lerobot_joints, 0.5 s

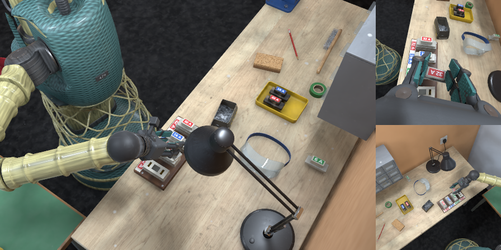R joints 110 47 89 104 131 65 -39, 706 -47 1044, -2 68 -74, 100 5 1, 45. Torso joints 449. Camera 1232 -403 2148, -41 34 -85, 66 75 -3
{"j1.pos": 109.7, "j2.pos": 47.4, "j3.pos": 88.9, "j4.pos": 103.6, "j5.pos": 131.1, "j6.pos": 64.8, "j7.pos": -39.1, "grip.pos": 40, "t1.pos": 448.7}

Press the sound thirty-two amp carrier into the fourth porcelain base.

{"j1.pos": 105.9, "j2.pos": 51.2, "j3.pos": 89.7, "j4.pos": 103.4, "j5.pos": 134.3, "j6.pos": 73.0, "j7.pos": -53.0, "grip.pos": 31, "t1.pos": 448.7}
